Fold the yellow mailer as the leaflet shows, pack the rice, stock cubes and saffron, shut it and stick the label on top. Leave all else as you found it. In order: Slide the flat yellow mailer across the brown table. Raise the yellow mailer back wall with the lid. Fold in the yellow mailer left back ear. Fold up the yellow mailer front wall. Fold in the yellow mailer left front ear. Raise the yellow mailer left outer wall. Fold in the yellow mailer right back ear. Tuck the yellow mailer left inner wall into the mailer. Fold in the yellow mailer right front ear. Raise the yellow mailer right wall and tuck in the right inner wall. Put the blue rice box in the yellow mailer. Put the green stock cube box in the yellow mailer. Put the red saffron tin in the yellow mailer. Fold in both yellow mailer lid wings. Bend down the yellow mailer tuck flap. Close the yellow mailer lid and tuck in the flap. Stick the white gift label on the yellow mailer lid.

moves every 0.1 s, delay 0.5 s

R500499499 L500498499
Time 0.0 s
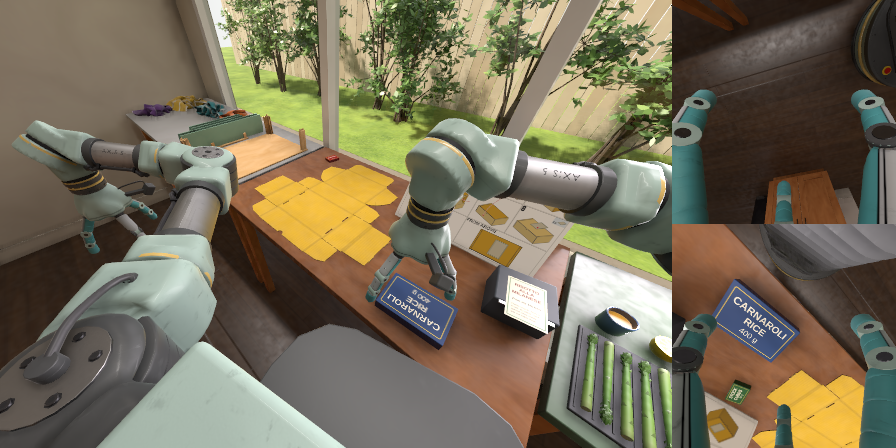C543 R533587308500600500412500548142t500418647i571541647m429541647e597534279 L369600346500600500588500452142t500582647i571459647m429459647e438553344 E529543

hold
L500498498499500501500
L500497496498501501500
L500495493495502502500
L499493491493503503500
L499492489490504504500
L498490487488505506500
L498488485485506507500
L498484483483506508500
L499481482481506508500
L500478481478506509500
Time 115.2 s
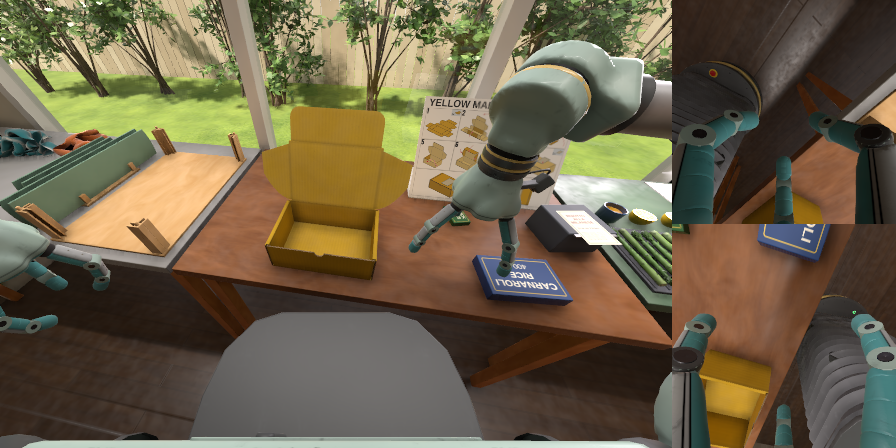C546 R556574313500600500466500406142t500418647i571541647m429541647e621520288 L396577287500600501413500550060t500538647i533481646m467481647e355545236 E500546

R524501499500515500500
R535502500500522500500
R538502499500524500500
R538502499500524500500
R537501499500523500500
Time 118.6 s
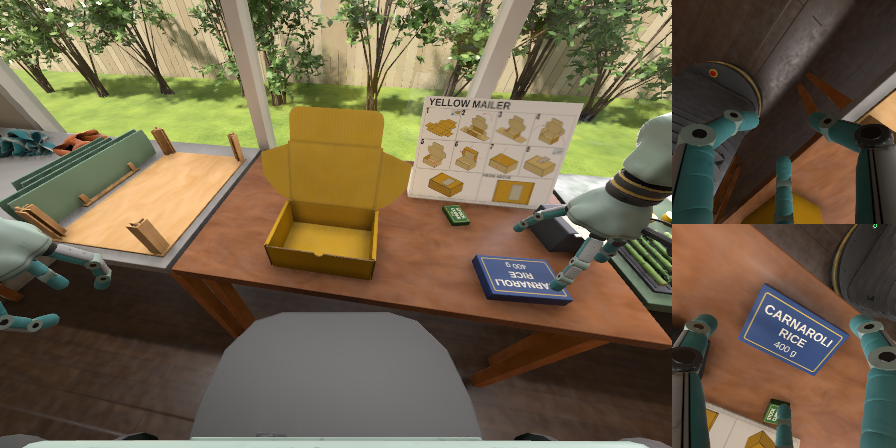C546 R611586313500600500400500508142t500419647i570540647m430541647e643539252 L396577287500600500413500550060t500538647i533481646m467481647e355545236 E500546

R499523499t500502501i496498501m503498501
R500511499t500510502i486492503m514492503
Rt500516501i477487501m523487501
Rt500514502i480489502m520489502
Rt500524501i465481499m534481499
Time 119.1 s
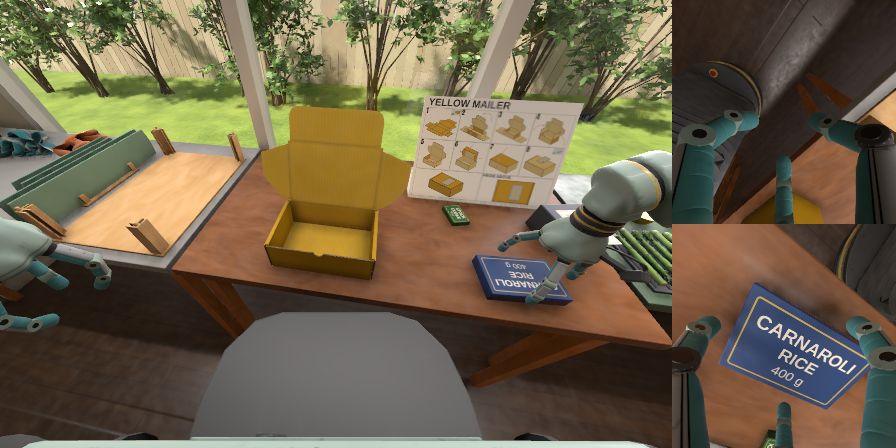C546 R611607314500600499400501508131t500425648i563536649m437537649e643544252 L396577287500600500413500550060t500538647i533481646m467481647e355545236 E500546

R500498499t500528501i459478497m540478497
R500490499t500528501
R499479499m541480497
R499463499i459480496
R499451499t500522500i458481495m542482496
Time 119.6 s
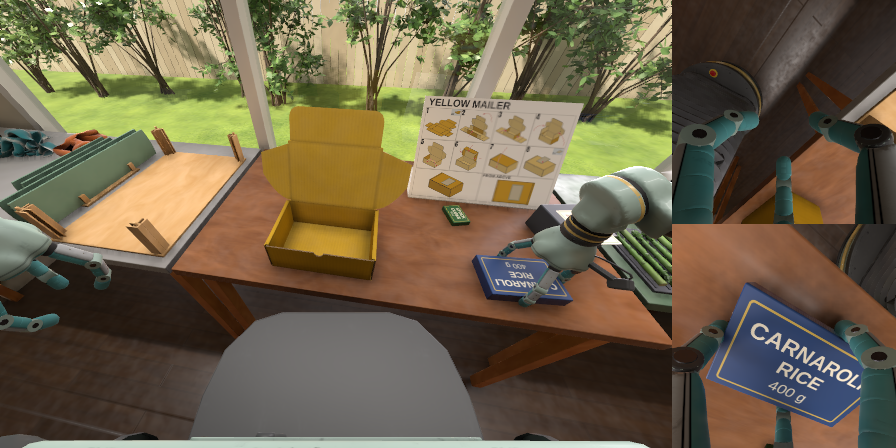C546 R611609314500600500400500508118t500432649i558532650m442532650e644544252 L396577287500600500413500550060t500538647i533481646m467481647e355545236 E500546

R499443499
R500444499i458481496m542483496
R500458500
Ri457482496m543484496
R500491499
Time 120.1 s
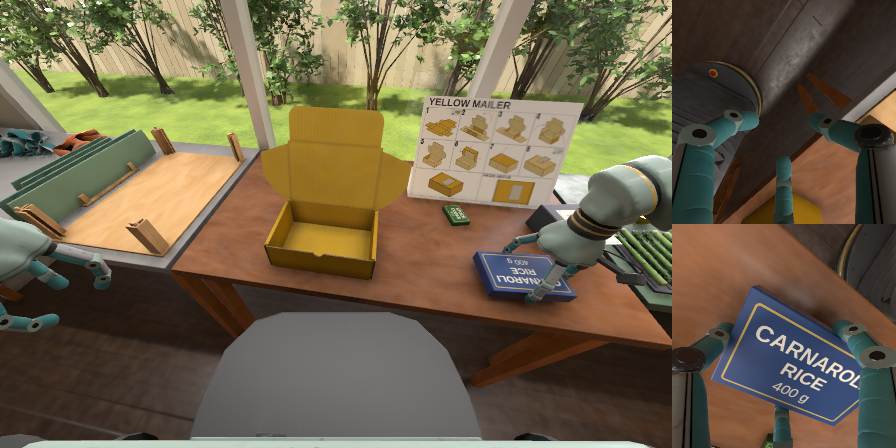C546 R611603313501600500400501508112t500437650i557530650m443530650e643543251 L395577287500600500413500550060t500538647i533481646m467481647e355545236 E500546

hold
Ri456483496m544484496
hold
R494489500
R485473502500501501500m544485496
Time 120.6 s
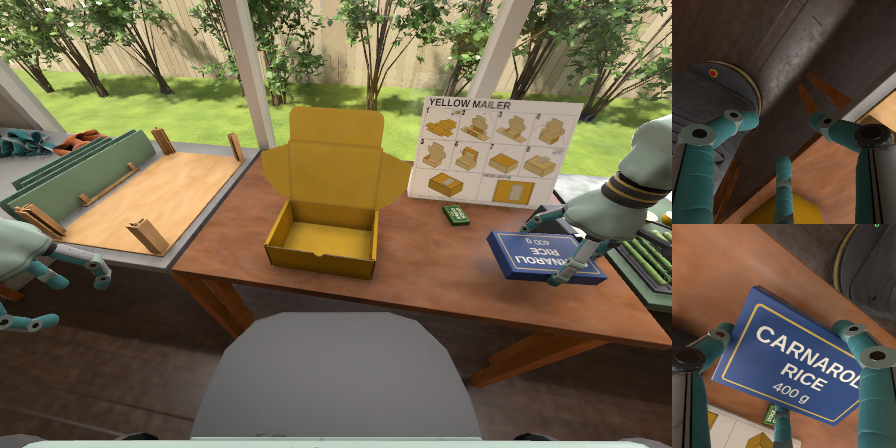C546 R611587313501600500400501508112t500437650i557531650m443531650e643539252 L396577287500600500413500550060t500538647i533481646m467481647e355545236 E500546

R470466506i455483495e491479522
R453472510e487476532
R440484512500502500500t500519501i454483495m545485496
R433493513
R432497513
R432498513501501501500i453483495m546485495
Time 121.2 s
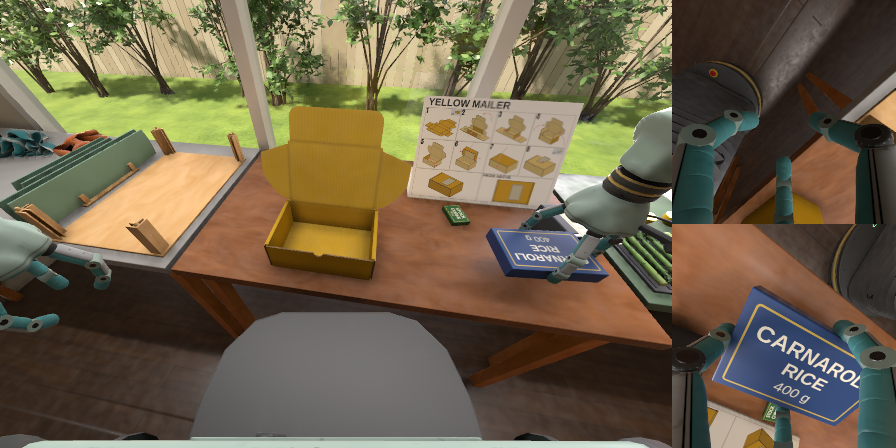C546 R607581314500600500400500509112t500438650i557531650m443531650e642536255 L395577287500600500413500550060t500538647i533481646m467481647e355545236 E500546

R432498513
R431498514501502501500
R431498514
R431498514500502501500t500517501i452483494m547485495
R432497513e451493548
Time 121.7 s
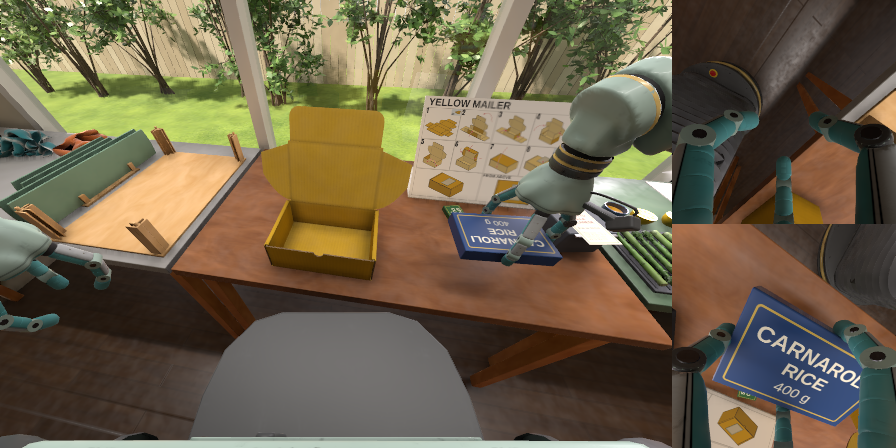C546 R582578319501600500401501511112t500438650i557532650m443532650e633529273 L396577287500600500413500550060t500538647i533481646m467481647e355545236 E500546

R432497513e448494545
R432497513500501501500i452484494m548486494e445494542
R432498513
R432498514500502501500
R432498514t500516501i452485495m549486494
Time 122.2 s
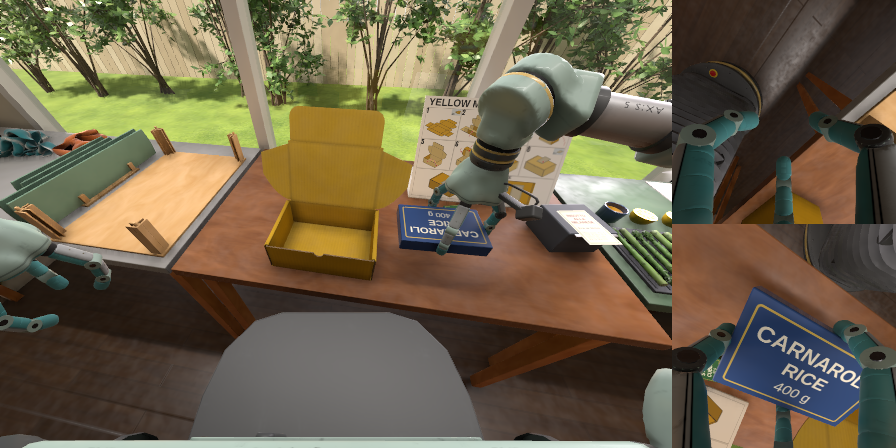C546 R555578325501600500401501513112t500438650i557532650m443532650e617526294 L396577287500600500413500550060t500538647i533481646m467481647e355545236 E500546

R432498514501502501500
R433498513t500515501i452486495
R436503512
R442512511501501501500
R456516508t500514501m548487495
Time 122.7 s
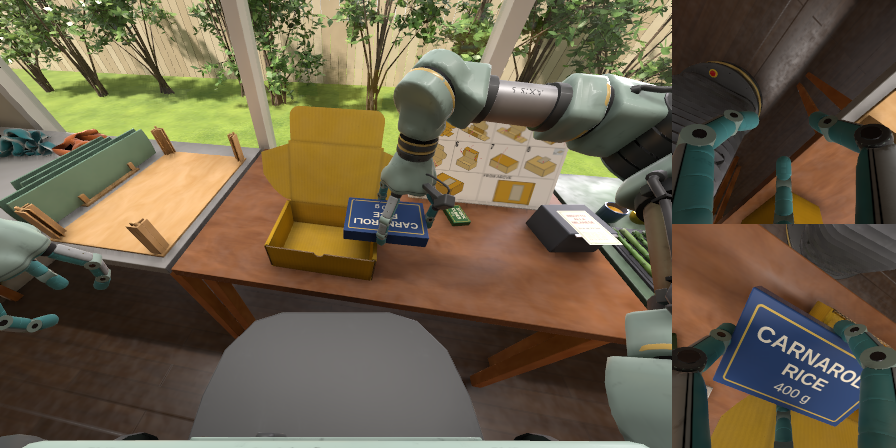C546 R527578331501600499401501515112t500438650i557532650m443532650e593524310 L396577287500600500413500550060t500538647i533481646m467481647e355545236 E500546

R475512505
Ri451486495
R499499499m549487494
Rt500513501i451487495
Ri451487494
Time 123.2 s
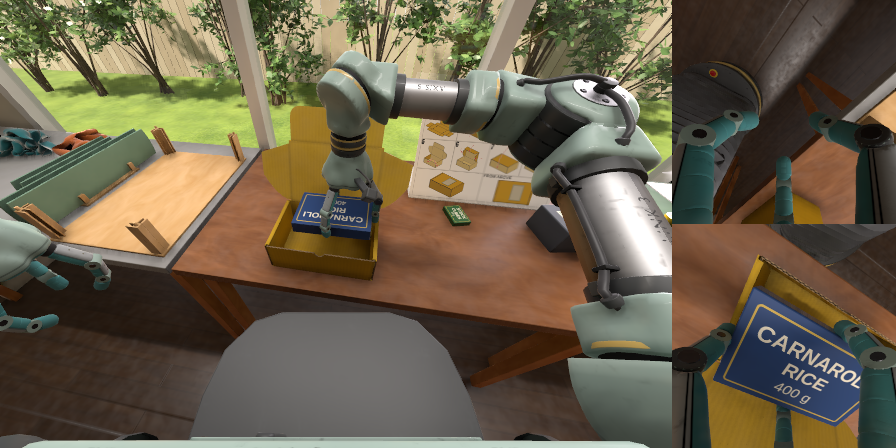C546 R502581336501600500401501517112t500438650i557532650m443532650e569526318 L396577287500600500413500550060t500538647i533481646m467481647e356545236 E500546

R501500499500500501500m549488494
R501512499t500512501
R502526498i451488495
R502538497
R502542497m548489495
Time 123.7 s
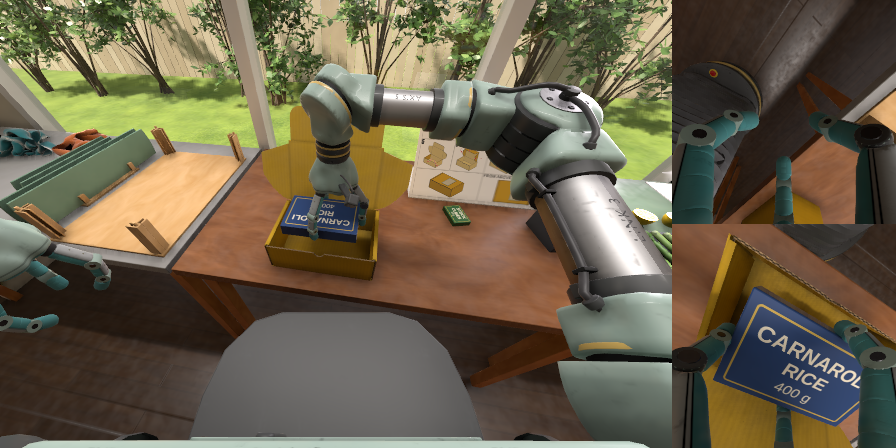C546 R499583337501600500401501517113t500438650i558532650m443532650e567527319 L396577287500600500413500550060t500538647i533481646m467481647e355545236 E500546

R502543497t500511501
R502542497
R502535497i450488494m549489494
R501527498t500507501i462486498m538487498
R501515498t500503500i487497501m513497501
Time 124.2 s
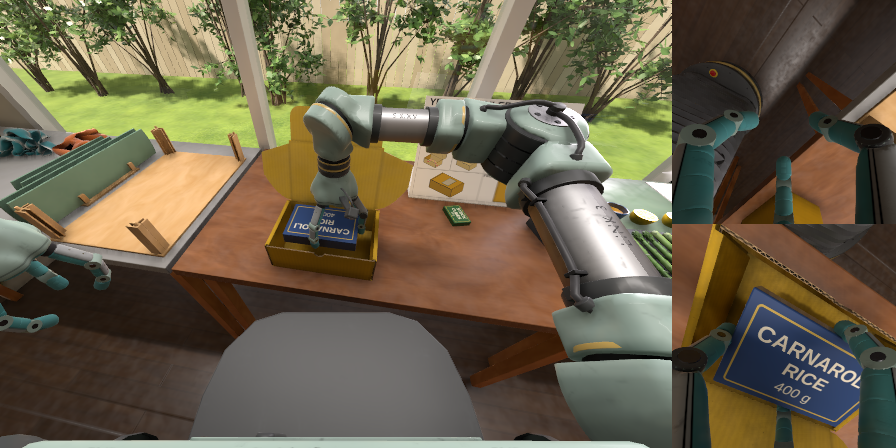C546 R499594337500600500401500517113t500438650i558532650m444532650e568534320 L396577287500600500413500550060t500538647i533481646m467481647e355545236 E500546

Rt500499500i501501500m499501500
Rt500499500i502502500m498502500
Rt500497500i502502501m498502501
hold
Rm500501501
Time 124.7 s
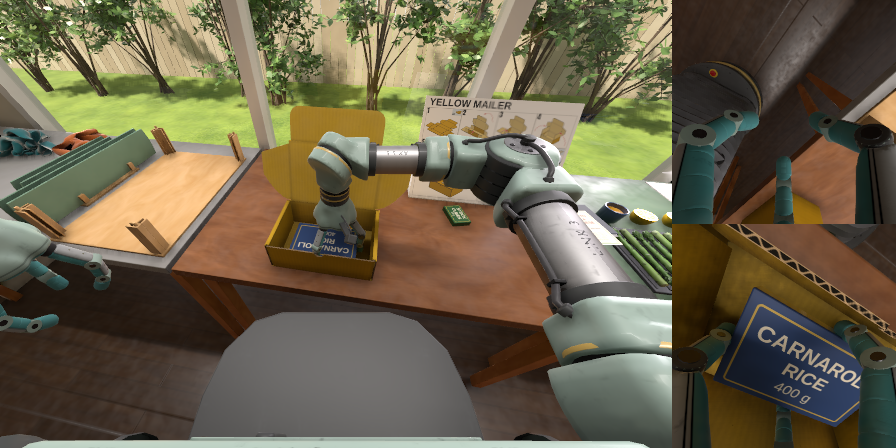C546 R500608336500600500401500517114t500437650i558532650m443532650e568544321 L396577287500600500413500550060t500538647i533481646m467481647e355545236 E500546

Ri498499500
Ri496498499
hold
hold
Ri498499500
Ri497499501
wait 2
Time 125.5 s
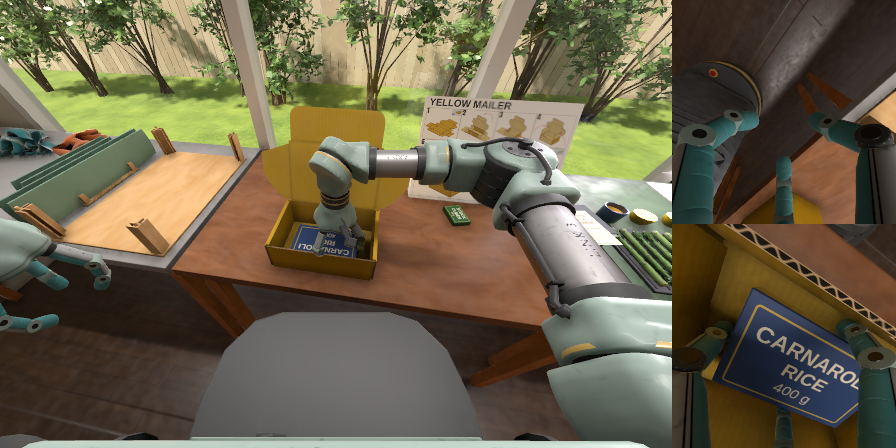C546 R500609336500600500401500517120t500434650i559533650m439535651e568545321 L396577287500600500413500550060t500538647i533481646m467481647e355545236 E500546

Ri496498501
hold
R502499500
Rm502499500
Ri495498500
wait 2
Ri495498501
hold
R501486499i494498502
R501465500
R501443500500502500500t500504496i506505497m491506496
R501430500500506500500t500507496i508506496
R510432497500512500500t500507497
R524440494500517500500t500507499i506503498
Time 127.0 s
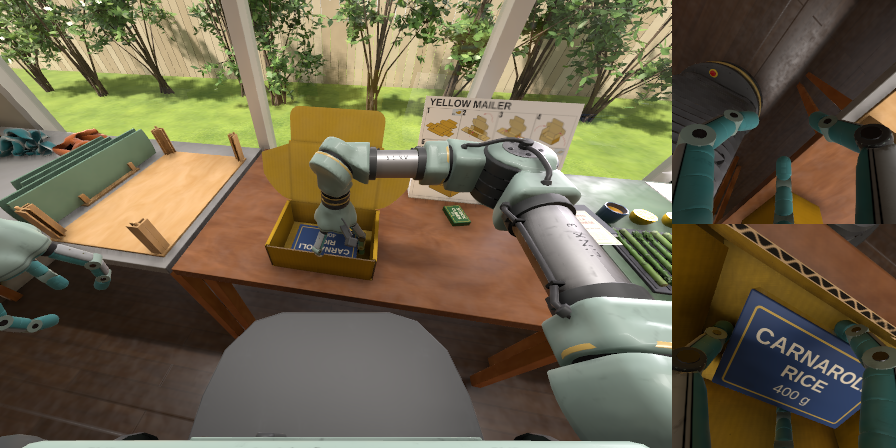C546 R500608336500600500401500517119t500434650i558532650m439534651e569545321 L396577287500600500413500550060t500538647i533481646m467481647e356545236 E500546

R542456491500520500500t500506500
R556473489500522500500
R565488488500522500500t500501500
R570495487500523500500
R571498487500523500500t500499500
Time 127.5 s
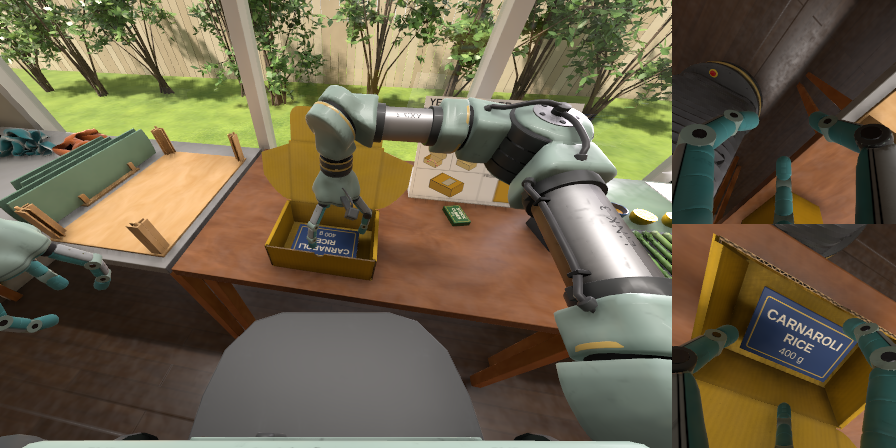C546 R502585336500600500404500527126t500442647i565538646m431540647e571529318 L396577287500600500413500550060t500538647i533481646m467481647e356545236 E500546

R571499486500523500500
R571499488499523500500t500491501i494497502m505497502
R571499492499523499500t500502501i480489504m519489505
R569499504499523499500t500497500i493496500m506497500
R565499518500523499500t500503499i494496498m506497498
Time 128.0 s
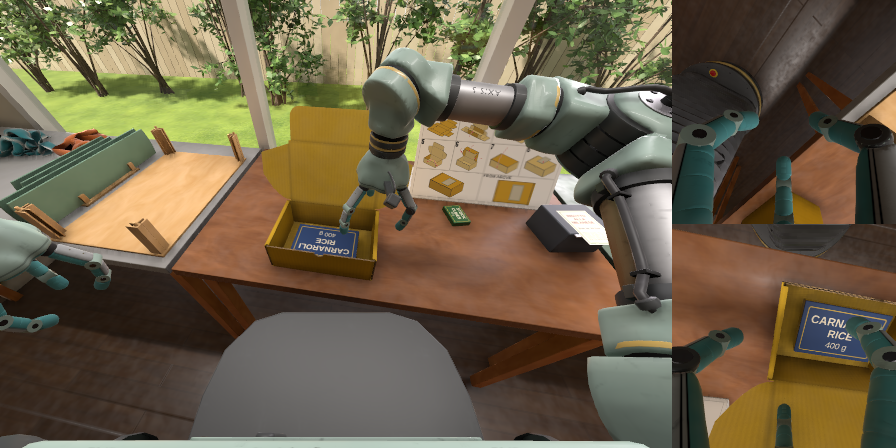C546 R527578332500600501416499555125t500445647i566538646m431540647e594527310 L396577287500600500413500550060t500538647i533481646m467481647e355545236 E500546

R559499533500522500500i497498497m501499496
R555499543500522500500i493496499m505497498
R551499548500522500500t500503500i490494500m508495499
R550499551500523499500t500506500i495497500m510494500
R550499551501523499500t500506500i496498500m511494500
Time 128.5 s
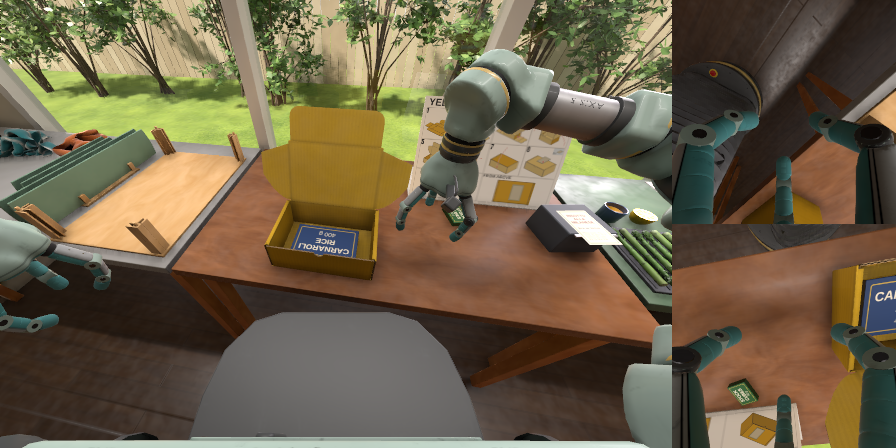C546 R554578331500600500438500579110t500442647i555532648m441534648e615529297 L396577287500600500413500550060t500538647i533481646m467481647e355545236 E500546

R550500551501523499500t500499500i493497499m506496500
R546507547501521499500t500511499i477487496m521488498
R539521540501519499500t500499500i498499500m502499500
R527526528501514499500t500502500
R516521515m493504501
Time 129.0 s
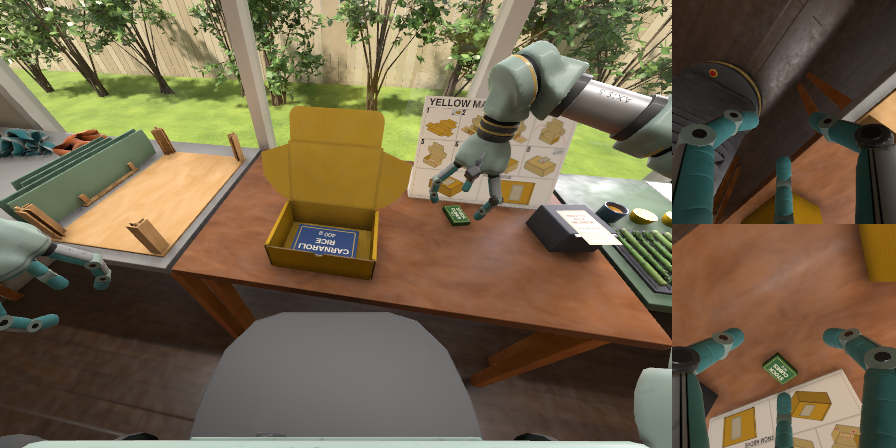C546 R573578348499600499463501593092t500447647i546526647m451528646e618530294 L396577287500600500413500550060t500538647i533481646m467481647e355545236 E500546

R506510506
hold
hold
hold
hold
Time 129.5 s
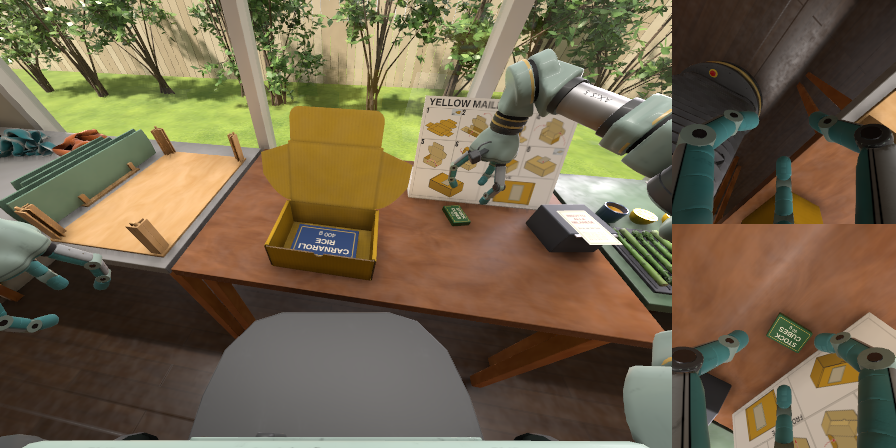C546 R589584365500600499489501599079t500451647i539523646m459524646e614532298 L396577287500600500413500550060t500538647i533481646m467481647e355545236 E500546

hold
hold
R499498499
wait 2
R501518500
R503538502500501500500
R504556502
R503559502t500504500i497498500m503498500
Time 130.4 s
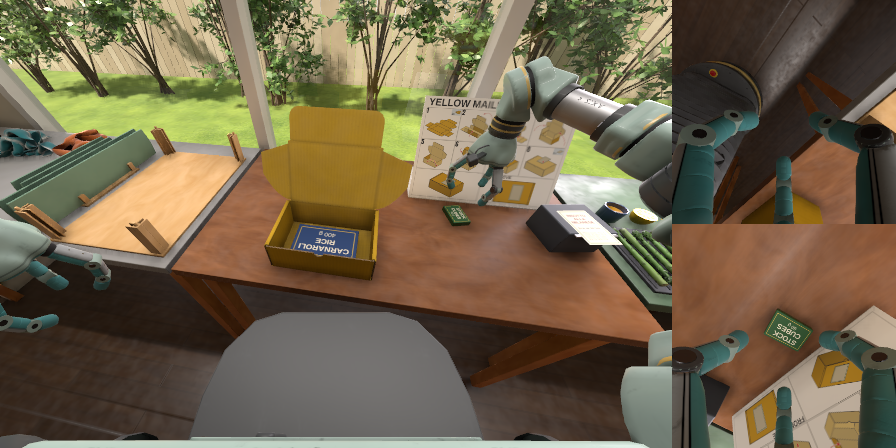C546 R590586366500600500490500600082t500451647i542525646m458525647e613534299 L396577287500600500413500550060t500538647i533481646m467481647e355545236 E500546

R502551500t500507499i491495499m509495499
R500540499t500503500i497498500m503498500
R500523499t500508499i490494499m510494498
R500511499t500499500i503501500m498501500
hold
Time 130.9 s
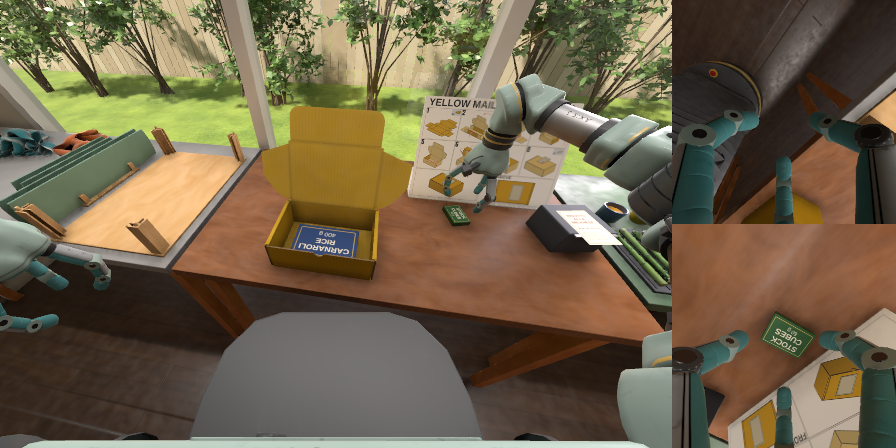C546 R590597367500600500491500600082t500451647i542525646m458525647e614542300 L396577287500600500413500550060t500538647i533481646m467481647e355545236 E500546

Rt500503501i497499501m503499501
Rt500511501i490495501m510494501
Rm510494500
Rt500505500i496498500m503498500
Rt500510496i486492494m514492494
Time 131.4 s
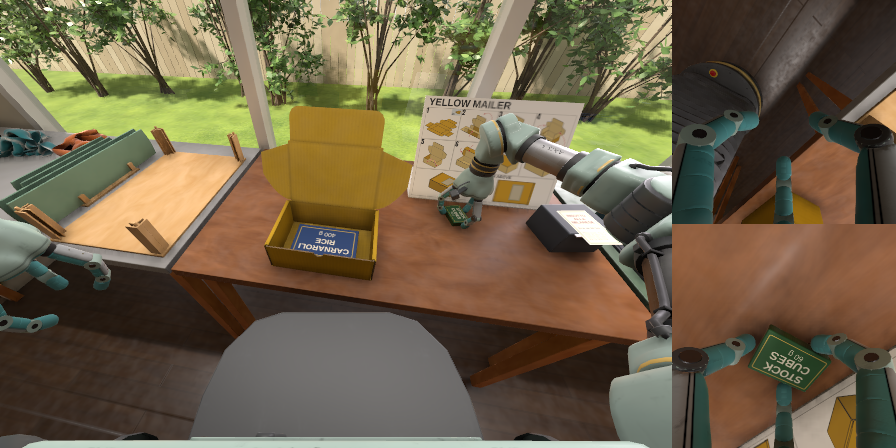C546 R591610367500600500491500600066t500458646i535520646m465520646e614548300 L396577287500600500413500550060t500538647i533481646m467481647e355545236 E500546

Rt500521491i472484486m528484486
R500497499t500528487i463479479m538479478
R500489499t500525489i464483480m537483479
R500478499t500518493i463486481m538487481
R501463499t500510496i461490481m539490481
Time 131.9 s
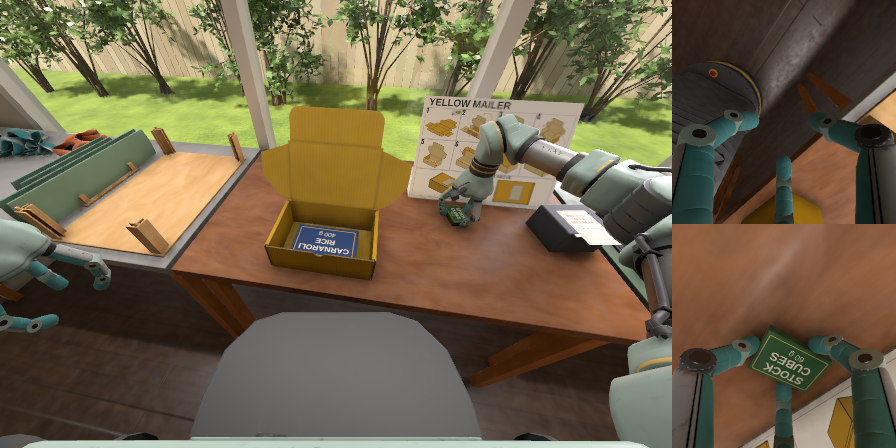C546 R591610367500600500491500600058t500463648i532519648m468518648e614548300 L396577287500600500413500550060t500538647i533481646m467481647e355545236 E500546

R500452499t500505499i460492480m540491480
R500444499t500503499i463494482m539493480
R500444499t500503499i463495483m538494482
R500459499t500502499i464496483m537496483
R500477499t500501500i464497484m536496484
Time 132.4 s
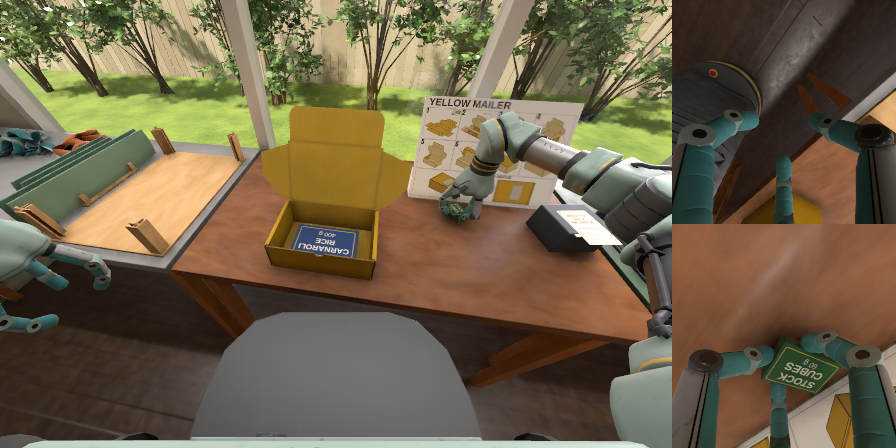C546 R591607367500600500491500600038t500482640i531509644m470510644e614546300 L396577287500600500413500550060t500538647i533481646m467481647e355545236 E500546

Rt500499500i464498484m535496484
R501497499t500498501i464498484m535497484
Rt500497501i464499484m535497485
Rt500507496i470490486m530489486
Rt500508496
